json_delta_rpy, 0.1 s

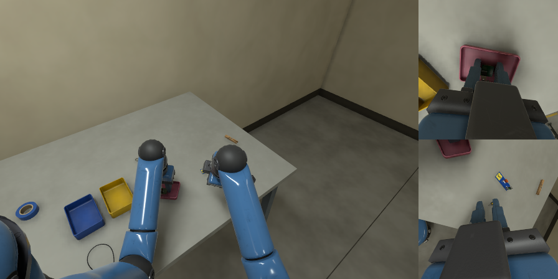R 576 169 124, 42 32 -85, 88 8 46, 19. L 546 348 20, 15 5 -99, 22 -97 -2, 31. Camera 111 27 711, 71 24 -66, 31 -95 0

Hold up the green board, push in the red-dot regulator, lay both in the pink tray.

{"right": {"position": {"x": -0.1, "y": 0.0, "z": 0.0}}, "left": {"position": {"x": -0.1, "y": 0.0, "z": 0.0}, "grip": 0.36}}
